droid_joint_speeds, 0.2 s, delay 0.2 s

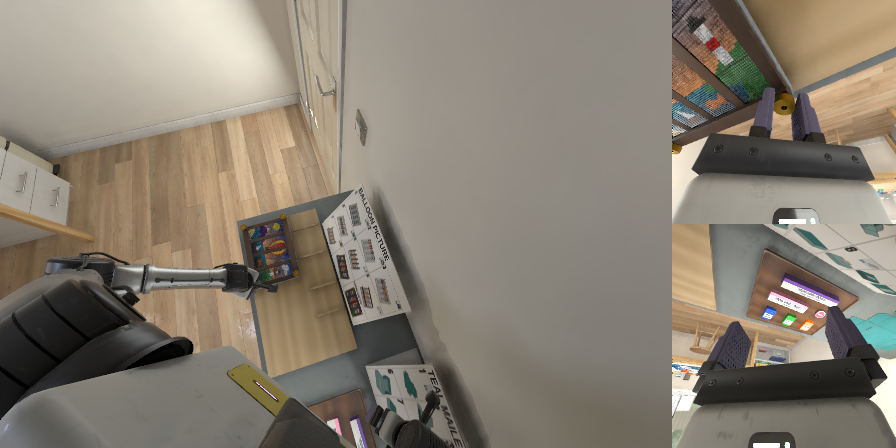R joints -48 -5 0 142 0 -106 1, 74 -210 1077, -20 7 -98, -7 -100 -6, 94. L joints -20 51 -45 100 21 -50 -30, 132 348 877, 0 0 -100, -98 -19 0, 25. Torso joints 672. Base. Camera 206 31 1795, 30 20 -93, 56 -83 0

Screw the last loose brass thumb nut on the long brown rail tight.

[0.00, 0.00, 0.00, 0.00, 0.00, 0.00, 0.00, 0.00, 0.50, 0.17, -0.74, 0.00, -0.07, 0.14, -1.65, 1.00, 0.000, 0.000, 0.000, 0.00]
